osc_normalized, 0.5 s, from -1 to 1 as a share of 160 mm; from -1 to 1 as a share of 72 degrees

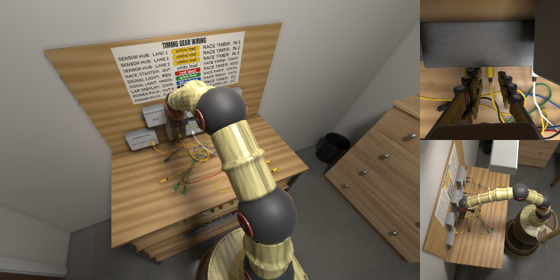R 721 76 75, 16 0 -99, 2 -100 1, 29. Base. Head -22 48. Camera 52 163 776, 62 -25 -74, -37 -93 0

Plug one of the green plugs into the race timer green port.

[-0.165, 0.014, 0.139, -0.001, 0.001, 0.017, 0.57, 0.000, 0.000, 0.000, 0.000, 0.000]
